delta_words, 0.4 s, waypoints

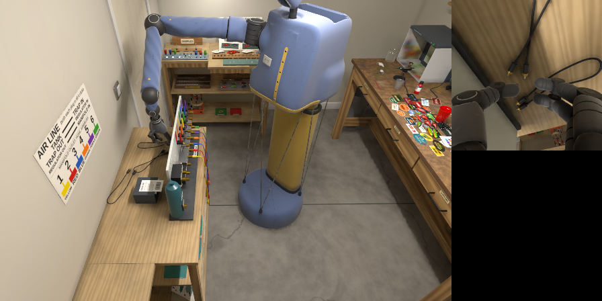R -386 1166 1304, 4 100 9, -90 0 44, 23, tips 0 -24 159, 15 22 160, -15 22 160. Base. Camera 2076, 0 69 73, 100 0 0

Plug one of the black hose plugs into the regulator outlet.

R right 1 down 5 away 1 tipaway 0 close 1t500501500i500499500m500499500 B500500500
